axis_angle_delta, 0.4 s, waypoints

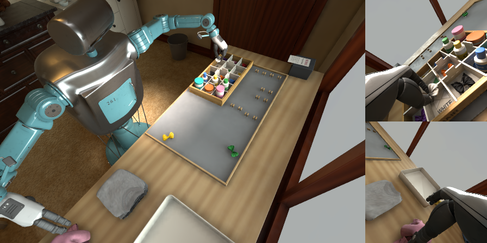R 417 -458 212, 0 0 -100, 99 17 0, 96, tips 15 -12 123, 21 106 124, 4 106 125. L 389 609 92, 0 -1 -100, -100 -1 0, 0, tips 15 -37 124, 16 -57 125, 7 -45 63. Base. Camera 803 -276 763, -39 44 -81, 81 59 -7

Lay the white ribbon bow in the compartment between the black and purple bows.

right position: 0.0 0.0 0.0; thumb: 0.0 0.0 0.0
left position: -0.1 0.1 -0.9; rotation: 0.93 0.29 -0.21 0.5; thumb: 0.1 -0.5 -0.1; index: 0.0 0.4 -0.1; middle: 0.0 0.1 0.0
base: 0.0 0.0 0.0
